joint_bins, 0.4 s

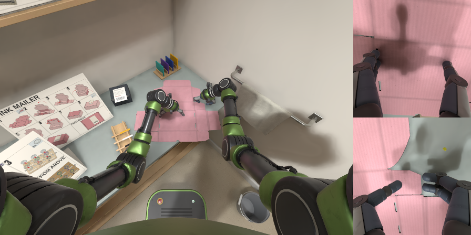R joints 5 30 64 47 -85 80, 702 -175 25, 26 11 -96, 1 -99 -11, 37, tips 0 -28 130, 12 27 131, -12 26 130. L joints -14 20 81 36 -82 102, 613 30 17, 18 1 -98, 1 -100 0, 126, tips 0 75 145, 12 -74 147, -12 -75 146. Torso joints 629. Base. Head 0 58. Camera 104 -1 800, 53 0 -85, 0 -100 0

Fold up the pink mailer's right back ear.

128 130 125 128 129 127 75 128 128 128 128 128 128 128 128 128 128 130 124 128 128 128 255 128 128 128 128 128 128 128 129 129 128 128 128 128 128 128
